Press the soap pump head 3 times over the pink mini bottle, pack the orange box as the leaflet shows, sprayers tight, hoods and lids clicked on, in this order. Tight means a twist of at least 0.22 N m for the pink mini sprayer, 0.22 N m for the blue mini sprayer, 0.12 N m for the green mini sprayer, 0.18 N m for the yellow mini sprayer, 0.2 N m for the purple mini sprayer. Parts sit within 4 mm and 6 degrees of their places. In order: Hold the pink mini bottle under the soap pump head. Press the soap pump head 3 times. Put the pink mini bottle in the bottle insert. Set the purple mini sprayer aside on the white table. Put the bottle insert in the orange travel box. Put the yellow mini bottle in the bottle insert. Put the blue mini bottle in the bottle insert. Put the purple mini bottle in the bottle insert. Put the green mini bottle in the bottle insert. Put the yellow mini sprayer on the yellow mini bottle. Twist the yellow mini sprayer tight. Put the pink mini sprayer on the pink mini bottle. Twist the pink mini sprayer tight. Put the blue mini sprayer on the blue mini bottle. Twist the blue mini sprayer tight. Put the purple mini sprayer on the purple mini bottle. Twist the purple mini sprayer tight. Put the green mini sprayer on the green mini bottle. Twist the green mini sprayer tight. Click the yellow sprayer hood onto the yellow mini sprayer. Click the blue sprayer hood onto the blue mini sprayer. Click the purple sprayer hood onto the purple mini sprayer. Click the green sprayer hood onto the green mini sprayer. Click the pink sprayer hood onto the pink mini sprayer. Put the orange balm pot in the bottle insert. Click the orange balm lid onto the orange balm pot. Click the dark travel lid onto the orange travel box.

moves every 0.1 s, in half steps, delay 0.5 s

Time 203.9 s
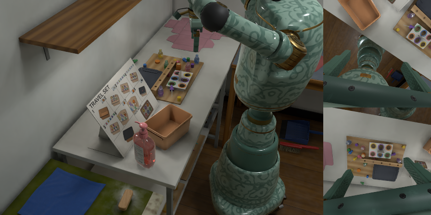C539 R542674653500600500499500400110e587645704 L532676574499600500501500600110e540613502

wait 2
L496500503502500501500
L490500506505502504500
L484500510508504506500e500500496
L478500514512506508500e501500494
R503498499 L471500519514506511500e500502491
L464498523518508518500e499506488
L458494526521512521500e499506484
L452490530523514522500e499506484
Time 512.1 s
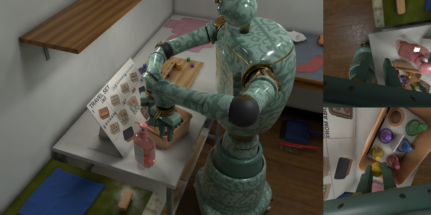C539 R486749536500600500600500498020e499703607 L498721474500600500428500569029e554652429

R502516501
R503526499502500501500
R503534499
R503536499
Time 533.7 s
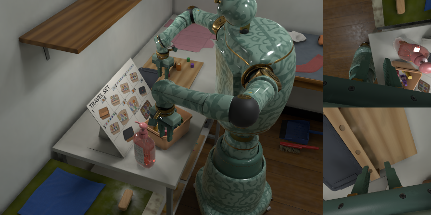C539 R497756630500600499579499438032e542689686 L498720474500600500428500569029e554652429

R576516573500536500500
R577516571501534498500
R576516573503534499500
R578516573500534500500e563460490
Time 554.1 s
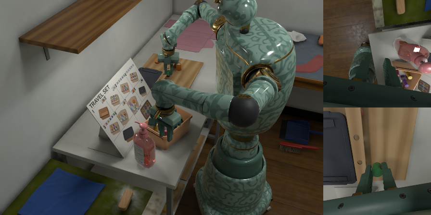C539 R505756634500600500599500486020e549684689 L498720474500600500428500569029e554652429

R516492399498468499500
R517492397500466500500
R519492398500466500500
R516492399498466499500
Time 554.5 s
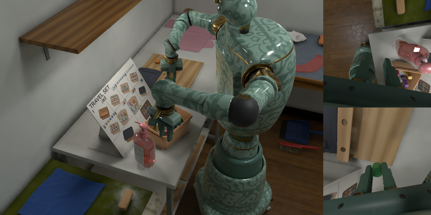C539 R508754612500600501599500512020e532693680 L498720474500600500428500569029e554652429

R516492399498466499500
R518492400498466499500
R515490401497468501500e470510392
R515492409497470501500e482512404
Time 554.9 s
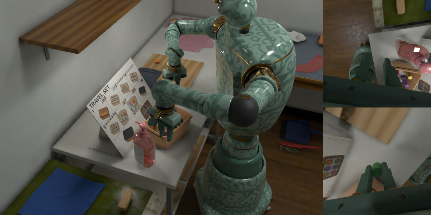C539 R512752586500600501592500540020e510700656 L498720474500600500428500569029e554652429

R513494424497474501500e489506417
R508494446498482499500e495504442
R505496467498490499500
R503498486
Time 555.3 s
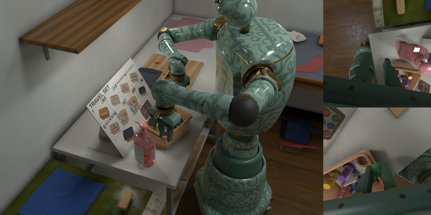C539 R515751567500600501580499560020e501701638 L498720474500600500428500569029e554652429

R502500496499498502500
hold
R502500501500500500500
hold
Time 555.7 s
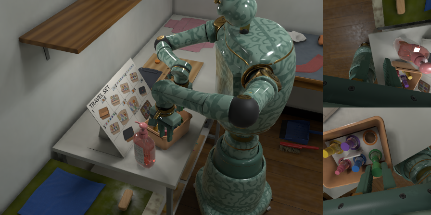C539 R517750550500600501567499574020e498702620 L498721474500600500428500569029e554652429

hold
R499498502
hold
hold
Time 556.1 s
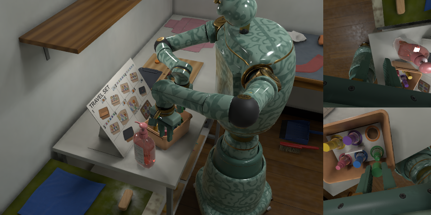C539 R518750548499600500565500576020e498702617 L498720474500600500428500569029e554652429

hold
R502506501
R502514501
R502526501499500497500
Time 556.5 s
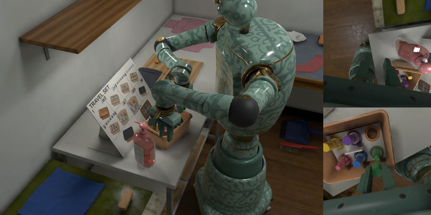C539 R517750548500600500566500575020e498702618 L498720474500600500428500569029e554652429

R503534499
R503536499
R502534501
R500530500
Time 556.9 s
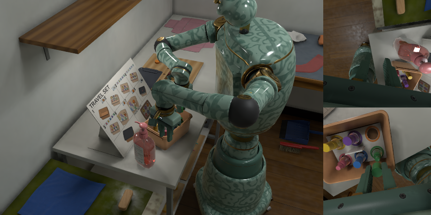C539 R518750548500600500566500575020e498703618 L498720474500600500428500569029e554652429

R500526500
R502522501e513524504
R502520501
R500520500
